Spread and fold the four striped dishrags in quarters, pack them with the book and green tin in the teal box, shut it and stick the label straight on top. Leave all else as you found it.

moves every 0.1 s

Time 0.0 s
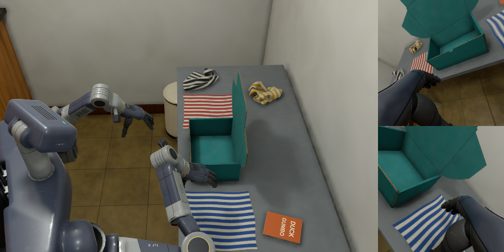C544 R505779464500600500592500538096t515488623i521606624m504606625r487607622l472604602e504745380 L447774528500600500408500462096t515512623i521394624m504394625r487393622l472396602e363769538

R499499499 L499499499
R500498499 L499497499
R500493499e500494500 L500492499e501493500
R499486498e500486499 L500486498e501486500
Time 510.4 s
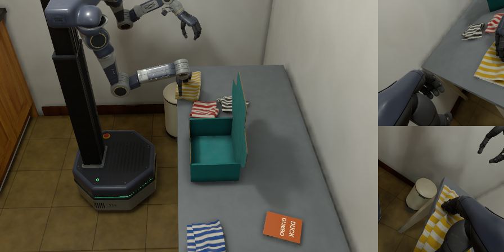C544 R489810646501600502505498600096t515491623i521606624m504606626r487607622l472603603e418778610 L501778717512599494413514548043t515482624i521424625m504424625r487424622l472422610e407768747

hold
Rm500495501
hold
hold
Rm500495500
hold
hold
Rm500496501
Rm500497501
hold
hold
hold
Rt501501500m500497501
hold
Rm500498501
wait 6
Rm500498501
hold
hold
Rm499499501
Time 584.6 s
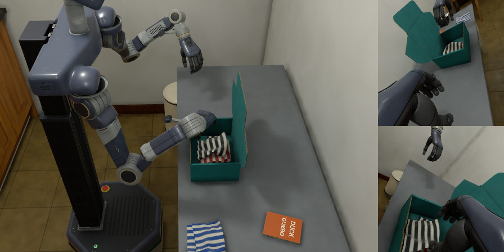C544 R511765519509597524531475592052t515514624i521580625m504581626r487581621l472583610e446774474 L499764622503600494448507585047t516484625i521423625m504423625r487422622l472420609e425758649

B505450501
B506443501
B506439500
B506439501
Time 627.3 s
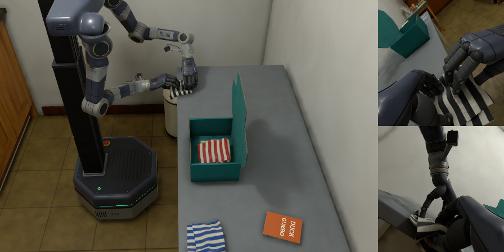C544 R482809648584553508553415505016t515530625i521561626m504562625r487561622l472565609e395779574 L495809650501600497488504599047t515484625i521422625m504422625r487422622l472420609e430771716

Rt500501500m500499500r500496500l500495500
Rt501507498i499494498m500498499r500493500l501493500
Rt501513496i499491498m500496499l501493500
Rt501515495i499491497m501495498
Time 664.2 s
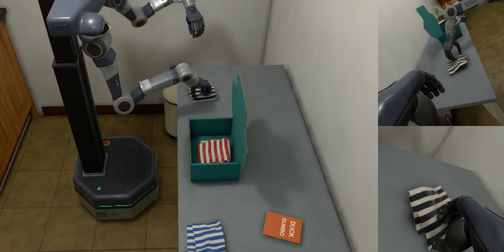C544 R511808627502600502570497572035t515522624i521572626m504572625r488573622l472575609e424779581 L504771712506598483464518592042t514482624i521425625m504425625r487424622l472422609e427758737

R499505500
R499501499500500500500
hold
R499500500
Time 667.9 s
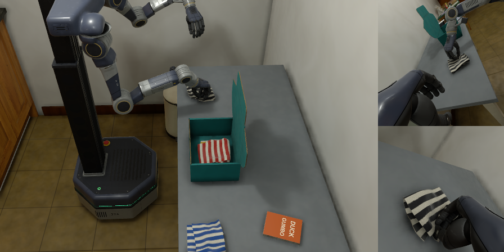C544 R511808628503600503569496572000t516544621i521557625m504557624r488555622l472557609e423779581 L504771712506598483464518592042t514482624i521425625m504425625r487424622l472422609e427758737

R499486499i499495499m500499500r500499500l500499500
R500484500t501505499m500499500r500499500l500499500
R500484500i500494498m500499500r500499500l500499500
R500485500i500494498m500498500r500498500l500498500
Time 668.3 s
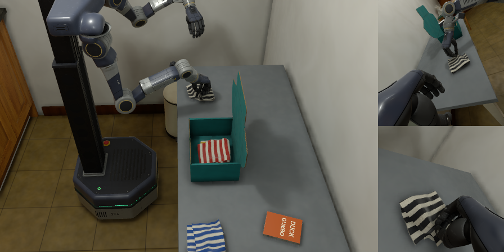C544 R511802628502600502569497572000t516544622i521557625m504556624r488554622l472556609e426779581 L504771712506598483464518592042t514482624i521425625m504425625r487424622l472422609e427758737

R500485501t501506498
R500485502i499493498
R501485503m500499500r500499500l500499500
R501486503t501506498
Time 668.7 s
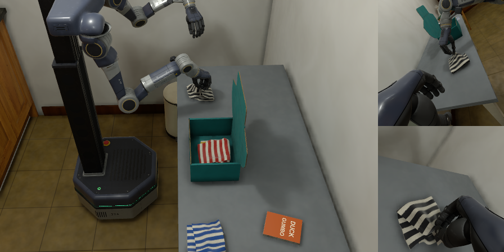C544 R512795629502600502569497572000t515544622i521556625m504555624r488552622l472554610e430778581 L504771712506598483464518592042t514482624i521425625m504425625r487424622l472422609e427758737

R501487503t501507498m500498500r500499500l500499500
R500490502i500493497m500498499
R500494501i500492497r500499500l500499500
Rt501507497
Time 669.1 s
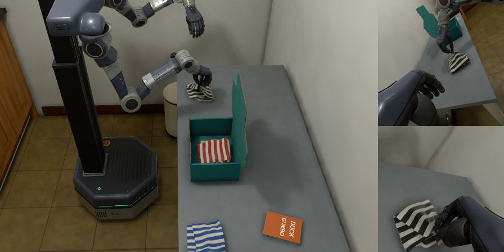C544 R513792630502600502569497572000t515544622i521556625m504555624r488551622l472553610e432777581 L504771712506598483464518592042t514482624i521425625m504425625r487424622l472422609e427758737

hold
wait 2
R500496500501500499500
R501491502
R503486504501500499500
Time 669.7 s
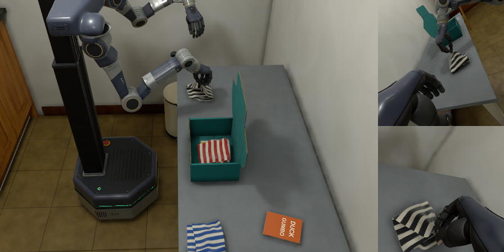C544 R513790631503600503569496572000t516544622i521556625m504554624r488551622l472553609e433776581 L504771712506598483464518592042t514482624i521425625m504425625r487424622l472422609e427758737

R504482506502500499500
R506478507502500499500
R507475508502499498500
R508473510502500498500
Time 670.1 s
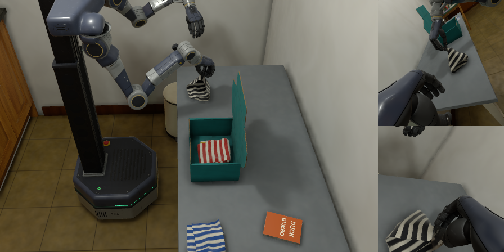C544 R516780635505600506569492572000t516544622i521556625m504554624r488551622l472553609e440774582 L504771712506598483464518592042t514482624i521425625m504425625r487424622l472422609e427758737

R508472510502500498500
R509471510503500498500
R509472511503500498500
R510473511502500497500
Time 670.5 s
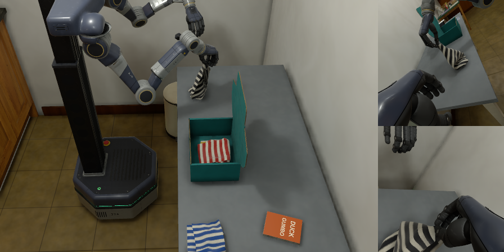C544 R521767640508599509569488572000t516544622i521556625m504554624r488551622l472553609e449769584 L504771712506598483464518592042t514482624i521425625m504425625r487424622l472422609e427758737

R510473511503500497500
R510473511503500498500
R511473511503500498500
R511473511503500497500
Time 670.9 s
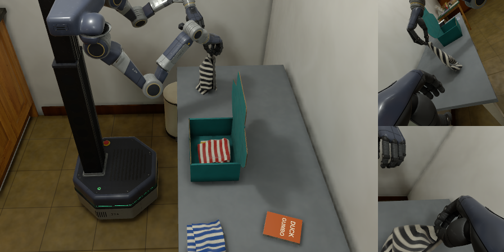C544 R527755646512598513568482571000t516544622i521556625m504554624r488551622l472553609e457762587 L504771712506598483464518592042t514482624i521425625m504425625r487424622l472422609e427759737

R512473511503500497500
R512474512503500497500
R512474512503500497500
R513474511503500497500
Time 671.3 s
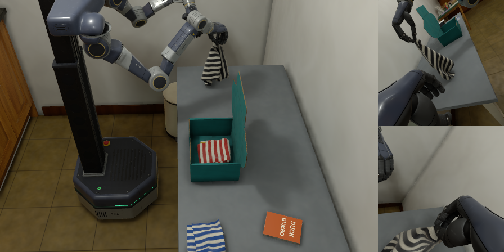C544 R533744652516597517567477570000t516544622i521556625m504554624r488551622l472553609e464755590 L504771712506598483464518592042t514482624i521425625m504425625r487424622l472422609e427759737

R513474512503500497500
R513476512503500497500
R512478511503500497500
R511481509
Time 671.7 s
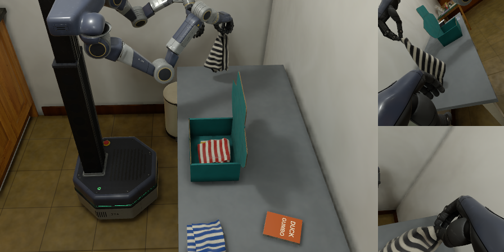C544 R539734658519596521566471570000t516544622i521556625m504554624r488551622l472553610e469747594 L504771712506598483464518592042t514482624i521425625m504425625r487424622l472422609e427759737

R509484507502500498500
R506488505502500498500
R504491503
R501495501501501499500
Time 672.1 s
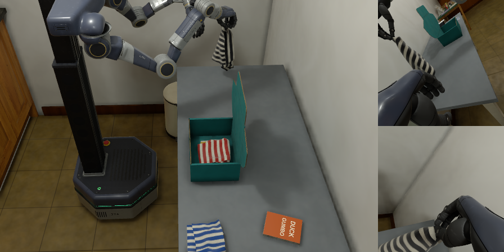C544 R542729660521595523565469569000t516544622i521556625m504554624r488551622l472553609e472743596 L504771712506598483464518592042t514482624i521425625m504425625r487424622l472422609e427759737

hold
hold
hold
hold
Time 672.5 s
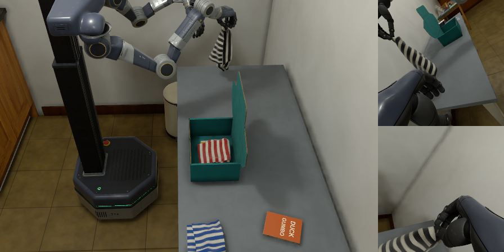C544 R542729660522595523566468568000t516544622i521556625m504554624r488551622l472553609e471743596 L504771712506598483464518592042t514482624i521425625m504425625r487424622l472422609e427759737

hold
hold
hold
hold
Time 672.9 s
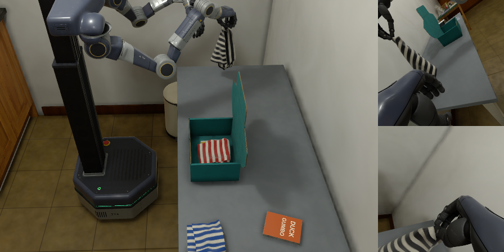C544 R542729660522595523566468568000t516544622i521556625m504554624r488551622l472553609e471743596 L504771712506598483464518592042t514482624i521425625m504425625r487424622l472422609e427759737

hold
hold
hold
hold
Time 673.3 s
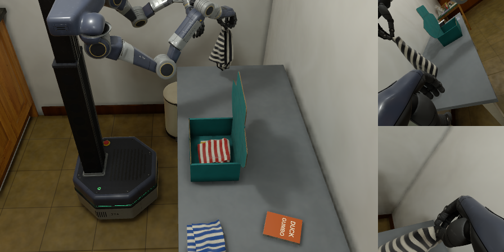C544 R542729660522595523566468568000t516544622i521556625m504554624r488551622l472553609e471743596 L504771712506598483464518592042t514482624i521425625m504425625r487424622l472422609e427759737

hold
hold
hold
hold
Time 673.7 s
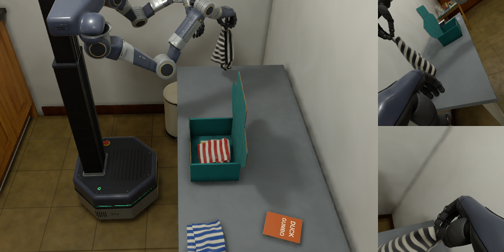C544 R542729660522595523566468568000t516544622i521556625m504554624r488551622l472553609e471743596 L504771712506598483464518592042t514482624i521425625m504425625r487424622l472422609e427759737

hold
hold
hold
hold
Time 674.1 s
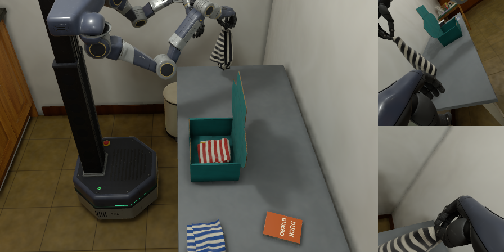C544 R542729660522595523566468568000t516544622i521556625m504554624r488551622l472553609e471743596 L504771712506598483464518592042t514482624i521425625m504425625r487424622l472422609e427759737

hold
hold
hold
hold
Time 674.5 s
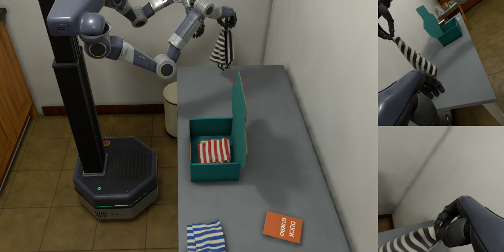C544 R542729660522595523566468568000t516544622i521556625m504554624r488551622l472553609e471743596 L504771712506598483464518592042t514482624i521425625m504425625r487424622l472422609e427759737

hold
hold
hold
hold
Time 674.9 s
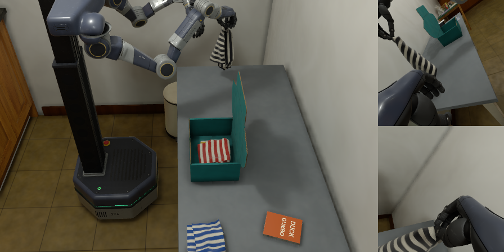C544 R542729660522595523566468568000t516544622i521556625m504554624r488551622l472553609e471743596 L504771712506598483464518592042t514482624i521425625m504425625r487424622l472422609e427759737

hold
hold
hold
hold
hold
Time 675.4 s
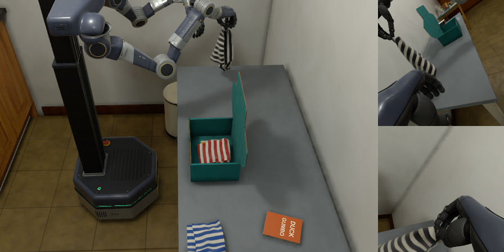C544 R542729660522595523566468568000t516544622i521556625m504554624r488551622l472553609e471743596 L504771712506598483464518592042t514482624i521425625m504425625r487424622l472422609e427759737

R497499499500501500500
R495499500500503500500
R493499501500504500500 L499500500
R491499501499505500500 Lt501500500
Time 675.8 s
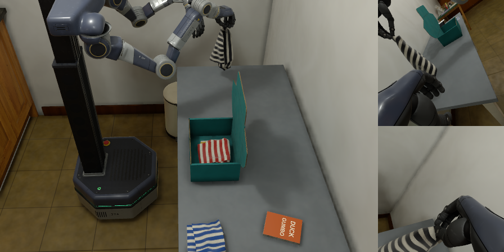C544 R540729661523595522569469565000t516544622i521556625m504554624r488551622l472553609e471744597 L504771712506598483464518592042t514482624i521425625m504425625r487424622l472422609e427759737

R490500501499506501500
R489500502500507501500 Lt500499500i500501500r500501500l500501500
R488500502500508501500 L499500500m500501500
R487499502499509501500
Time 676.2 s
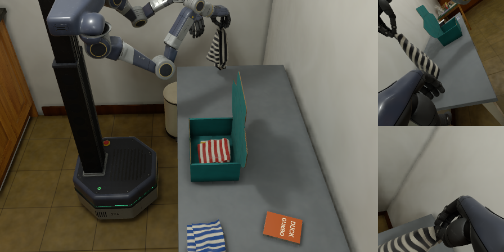C544 R536729662523595518577470557000t516544622i521556625m504554624r488551622l472553609e469746598 L504771713506598483464518592040t515481624i521426625m504425625r488425622l472423609e427759737

R486499503499510500500 L498500500
R485500504499511500500 L498500500
R484501503499512501500 L499501501
R483501503499513502500 Li500501500r500501500l500501500
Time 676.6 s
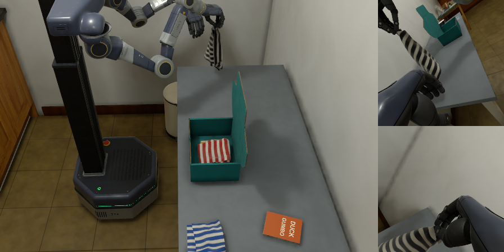C544 R530730663525596513586472543000t516544622i521556625m504554624r488551622l472553609e468747602 L504772713506598483464518592040t515481624i521426625m504426625r488425622l472423609e427759737

R483501504499514502500 L499500500t501495500i500503500m500501500
R483501504499515501500 L499500500t500499500i500501500
R483501504499515501500 L499501501t500497500i500502500m500502500
R484501504500515501500 L499501501t500501500i500499500m500501500r500501500l500501500
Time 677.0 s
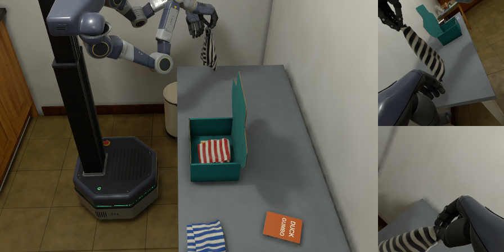C544 R523730666525597506594474522000t516544622i521556625m504554624r488551622l472553609e466747608 L504772714506598483464518592035t515478624i521428625m504427625r488426622l472424609e427759737

R485502503500515501500 L499501501
R486502503499515502500 L499501500i500499500
R487502503499516502500e499492513 L499501500
R487502503500516501500 L498501501
